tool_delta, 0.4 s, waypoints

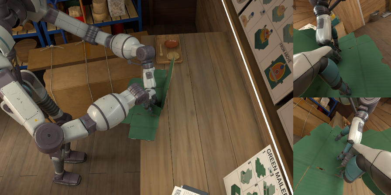R -38 1238 1080, 20 98 -8, 35 0 94, 0, tips 20 43 151, 26 60 153, 9 57 77. L -51 1257 1196, 3 100 -1, -22 2 97, 105, tips 21 5 154, 30 -121 154, 6 -120 155. Base. Camera 1278, -4 73 68, 100 5 0

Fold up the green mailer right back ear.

R505502521500503499500t505529488i505474485m500499502 L500501525499502500501t502496500i500501500m499489500 B501500500
